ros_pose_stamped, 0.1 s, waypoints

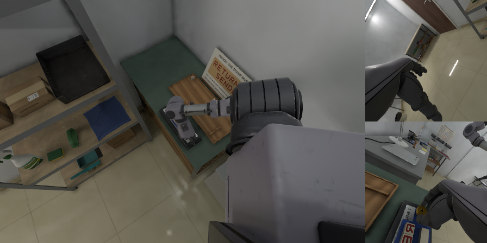R 160 -370 865, -11 0 -99, -52 85 6, 20, tips 18 24 125, 22 62 126, 5 56 125, -12 43 55, -28 40 51. L 276 281 933, -1 34 -94, -92 -37 -12, 96, tips 15 12 123, 26 -105 124, 5 -106 125, -16 -106 122, -40 -102 103. Base. Head -83 66. Camera 167 -59 1751, 5 -40 -91, -99 -12 0
right_pose: {position: {x: 0.1599, y: -0.3699, z: 0.8651}, orientation: {x: 0.270, y: -0.961, z: -0.017, w: 0.055}}
right_gripper: {position: 0.0200}
right_thumb: {thumb_x: 0.0182, thumb_y: 0.0240, thumb_z: 0.1250}
right_index: {index_x: 0.0218, index_y: 0.0619, index_z: 0.1259}
right_middle: {middle_x: 0.0050, middle_y: 0.0561, middle_z: 0.1253}
right_ring: {ring_x: -0.0118, ring_y: 0.0427, ring_z: 0.0554}
right_little: {little_x: -0.0277, little_y: 0.0400, little_z: 0.0509}
left_pose: {position: {x: 0.2762, y: 0.2809, z: 0.9326}, orientation: {x: -0.821, y: 0.544, z: 0.098, w: 0.141}}
left_gripper: {position: 0.0960}
left_thumb: {thumb_x: 0.0151, thumb_y: 0.0120, thumb_z: 0.1231}
left_index: {index_x: 0.0259, index_y: -0.1054, index_z: 0.1244}
left_middle: {middle_x: 0.0050, middle_y: -0.1062, middle_z: 0.1253}
left_ring: {ring_x: -0.0161, ring_y: -0.1062, ring_z: 0.1217}
left_little: {little_x: -0.0397, little_y: -0.1020, little_z: 0.1032}
base: {forward: 0.0000, left: 0.0000, turn_left: 0.000}
head: {pan: -1.449, tilt: 1.151}

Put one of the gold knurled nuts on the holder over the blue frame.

right_pose: {position: {x: 0.1601, y: -0.3699, z: 0.8629}, orientation: {x: 0.270, y: -0.961, z: -0.016, w: 0.054}}
right_gripper: {position: 0.0048}
right_thumb: {thumb_x: 0.0190, thumb_y: 0.0352, thumb_z: 0.1227}
right_index: {index_x: 0.0207, index_y: 0.0555, index_z: 0.1232}
right_middle: {middle_x: 0.0050, middle_y: 0.0507, middle_z: 0.1229}
right_ring: {ring_x: -0.0116, ring_y: 0.0423, ring_z: 0.0558}
right_little: {little_x: -0.0273, little_y: 0.0393, little_z: 0.0516}
left_pose: {position: {x: 0.2762, y: 0.2806, z: 0.9318}, orientation: {x: -0.821, y: 0.544, z: 0.098, w: 0.141}}
left_thumb: {thumb_x: 0.0150, thumb_y: 0.0120, thumb_z: 0.1231}
left_ring: {ring_x: -0.0161, ring_y: -0.1064, ring_z: 0.1217}
base: {forward: 0.0002, left: 0.0001, turn_left: 0.000}
head: {pan: -1.442, tilt: 1.150}
